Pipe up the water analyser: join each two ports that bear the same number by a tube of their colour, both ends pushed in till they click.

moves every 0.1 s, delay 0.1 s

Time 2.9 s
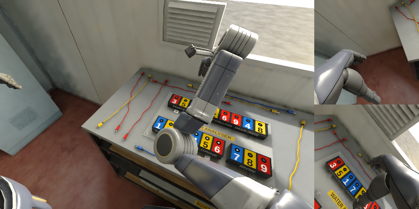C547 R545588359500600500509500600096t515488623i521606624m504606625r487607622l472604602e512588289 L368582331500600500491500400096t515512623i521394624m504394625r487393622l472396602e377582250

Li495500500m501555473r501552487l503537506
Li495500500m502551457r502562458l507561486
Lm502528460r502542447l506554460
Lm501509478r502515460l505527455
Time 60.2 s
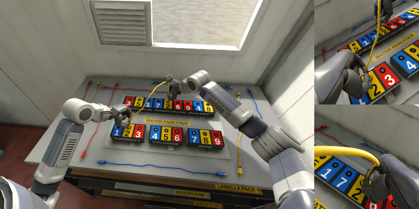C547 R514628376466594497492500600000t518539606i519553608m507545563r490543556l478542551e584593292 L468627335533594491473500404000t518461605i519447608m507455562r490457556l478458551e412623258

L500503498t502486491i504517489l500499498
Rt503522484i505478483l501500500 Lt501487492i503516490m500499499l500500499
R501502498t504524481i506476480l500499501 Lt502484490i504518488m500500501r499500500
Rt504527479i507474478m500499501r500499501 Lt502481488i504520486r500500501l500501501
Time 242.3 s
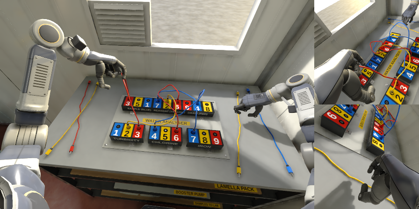C547 R605635354500600500404500530017t517524607i517570608m507543574r490540566l479539559e606585279 L460583351527594479438500422039t515490614i515416615m506457574r490460566l478461559e404591295

R498505493
R497510490i500495500
R496514488t500502500i500497500
R497517487t500502500
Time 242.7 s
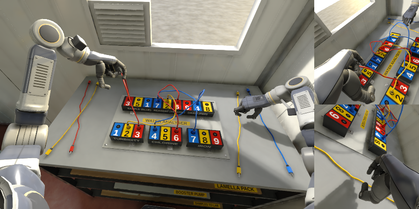C547 R604638352500600500404500530012t517528607i517565608m507543574r490540566l479539559e606589276 L460583351527594479438500422039t515490614i515416615m506457574r490460566l478461559e404591295

R497518488t500500499
R498515491t501502498i501495498m500500499r500501499
R498511495t500501500i500499500m500500501r500500501
R499507497t500503499i500497499m500500499r500500499
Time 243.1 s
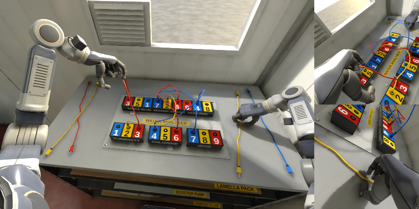C547 R603645347500600500404500530009t517529606i518563607m507543574r490540566l479539559e606595271 L460583351527594479438500422039t515490614i515416615m506457574r490460566l478461559e404591295

R500503499t500500501i500503501m500500501r500500501
R500501499
hold
Ri499502501
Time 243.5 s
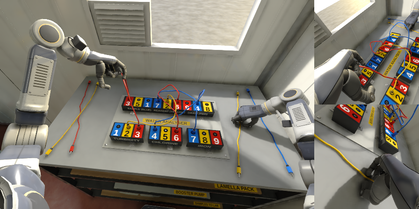C547 R603647347499600500404500530006t518531606i518562607m507543574r490540566l479539559e606595271 L460583351527594479438500422039t515490614i515416615m506457574r490460566l478461559e405591295

Rt500498501
Rt500503500i500498501
Rt500504500i500496501
hold
Rt500503500i500496500
Ri501496500
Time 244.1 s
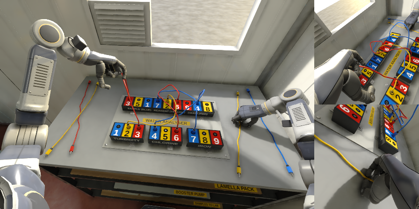C547 R603647347499600500404499530002t518535606i518559607m507543574r490540566l479539559e606595271 L460583351527594479438500422039t515490614i515416615m506457574r490460566l478461559e405591295

Ri501496500
Rt500502500i500496501
Ri500496501
Rt500503501i500496501
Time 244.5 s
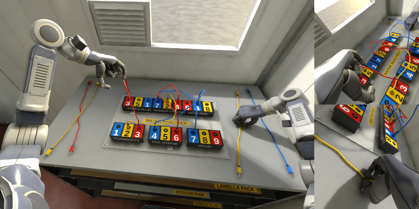C547 R603647347499600500404499530000t518537606i519555607m507543574r490540566l479539559e606595271 L460583351527594479438500422039t515490614i515416615m506457574r490460566l478461559e405591295

Rt500503500i501496500
Rt500504500i501496500
Rt500505499i501495499
Rt500502499i500498499
Rt500504497i500496497m500500498r500500498l500500499
Rt500507496i501493496m500500497r500500497l501500497
Rm500500497
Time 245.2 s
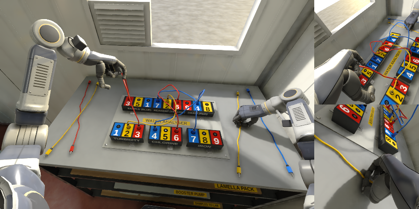C547 R603647347499600500404499530000t518538607i519553608m507543574r490540566l479539559e606595271 L460583351527594479438500422039t515490614i515416615m506457574r490460566l478461559e405591296

Rm500500497r500500497l501501497
Rt500507496m500500497r500500497l501501497
Rm500500497
R500500498m500500497r500500497l500500498
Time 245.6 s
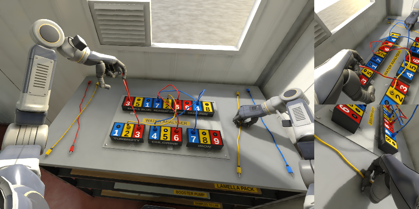C547 R603647347499600500404499530000t518539607i519553608m507544570r490540562l479540555e606595271 L460583351527594479438500422039t515490614i515416615m506457574r490460566l478461559e405591295

R500497498m500500497l500500498
R500492498m500500497r500501497l500500498
R500486499500501500500m500500497l500501498
R500478499500503501500m500500497r500501498e506492499
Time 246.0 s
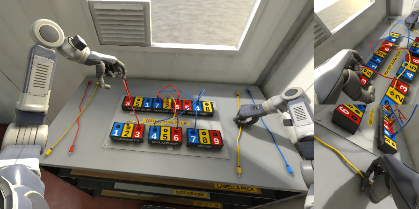C547 R603645347500600500405500530000t518538607i519553608m507544566r490540558l479540552e606595270 L460583351527594479438500422039t515490614i515416615m506457574r490460566l478461559e404591295

R500472499500504502500m500501498r500501498
R500466499500505502500l500501499
R500460499500506503500m500501499r500501499
R500455499500508504500r499502499
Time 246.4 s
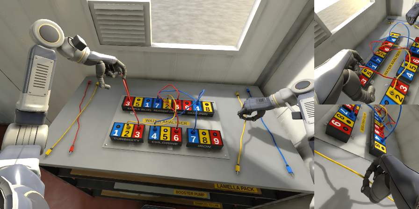C547 R603632347497600500407497536000t518538607i520553608m507544563r490542556l478541551e609592269 L460583351527594479438500422039t515490614i515416615m506457574r490460566l478461559e404591295

R500453499499509504500e508486498
R500451499499510505500e508484499
R499451499500510505500e507485498
R499450499500510505500e506484500
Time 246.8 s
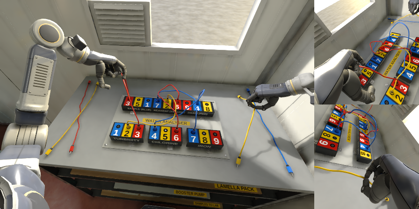C547 R603611347490600500413491549000t518538607i520553608m507545563r490543556l478542551e613587268 L460583351527594479438500422039t515490614i515416615m506457574r490460566l478461559e404591295

R499449499500510505500e506482502 L500500499
R498448499500511505500e506481502 L506499498
R498448499499512505500e505479503 L514499497
R497447499499513506500e504479502 L525499496
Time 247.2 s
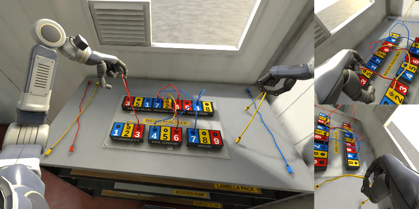C547 R603588347483599502423486563000t518538607i520553608m507545563r489543556l478542551e616579267 L462583351527594479438500422039t515490614i515416615m506457574r490460566l478461559e405591296

R496446499500513506500e504478502 L536499494
R495447498500513506500e503479502 L546499493
R495448497500514506500e503478502 L552499492
R495452496500514507500e503481499 L555499492
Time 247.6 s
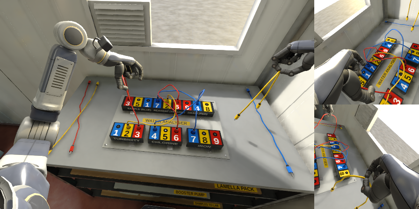C547 R601568347476597505437481575000t518538607i520553608m507545563r489543556l478542551e618570268 L477583349527594479438500422039t515490614i515416615m506457574r490460566l478461559e410590300

R494457494499514507500e503483496 L555499492
R493463491499515507500e504488494 L554498492
R491468488500516507500e505494491 L554498492
R490474486500516507500e506497487 L554499492
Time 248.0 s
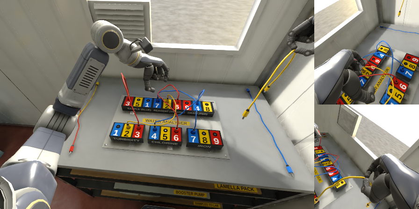C547 R598549345468594510457476587000t518538607i520553608m507545563r489543556l478542551e620562266 L501582346527594479438500422039t515490614i515416615m506457574r490460566l478461559e422588307

R490478484499516508500 L554498492
R491484482499517508500 L554499491
R491487483500517508500 L554499492
R491490484500515507500 L554499492
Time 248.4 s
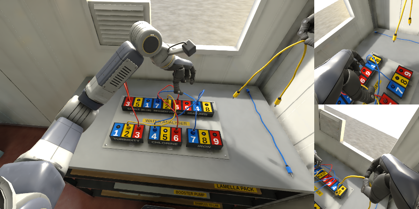C547 R594540339461590519484473595000t518538607i520553608m507545563r489543556l478542551e622563259 L526583343526594478438500422039t515490614i515416615m506457574r490460566l478461559e438583313

R492493485499513506500 L552499492e538485505
R493495487499511506500 L546499493
R494497490499509505500 L539499495
R496498493500506503500 L527499496
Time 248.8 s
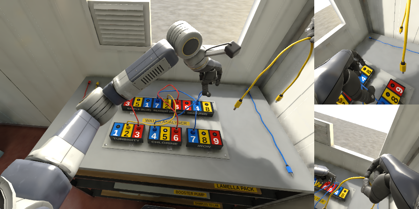C547 R591536333457586527506473596000t518538607i520553608m507545563r489543556l478542551e624564253 L549582340526594478438499422039t515490614i515416615m506457574r490460566l478461559e454577315

R497499495500504501500 L516500497
L507499498
hold
R498499498500500500500
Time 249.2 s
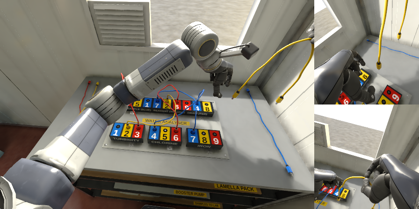C547 R590536332457585529514474596000t518538607i520553608m507545563r489543556l478542551e624564251 L558582339527594478438500422039t515490614i515416615m506457574r490460566l478461559e461575315

hold
hold
R499499499
hold
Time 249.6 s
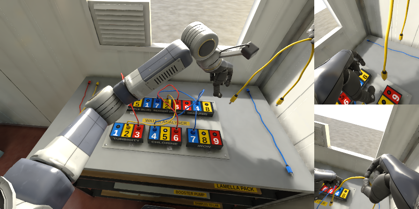C547 R590536331457585529514474596000t518538607i520553608m507545563r489543556l478542551e624565251 L558582339527594479438500422039t515490614i515416615m506457574r490460566l478461559e461575315

hold
L498499499
hold
hold
